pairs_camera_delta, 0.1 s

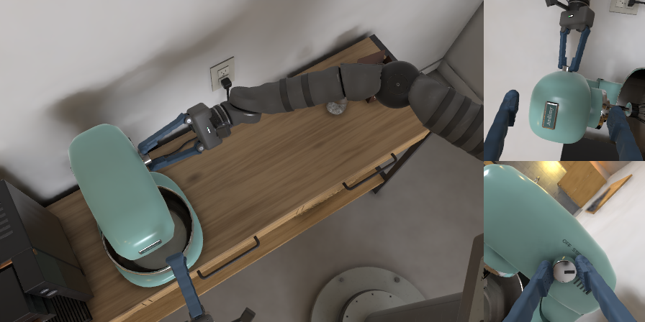R -203 -11 969, -85 48 -20, -31 -78 -54, 32. L -133 209 904, -40 -89 22, -8 27 96, 124. Camera 1255, 1 -39 -92

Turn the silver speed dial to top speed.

R: position x=+0 y=-1 z=-2 grip=+23 | L: position x=+0 y=+0 z=+0
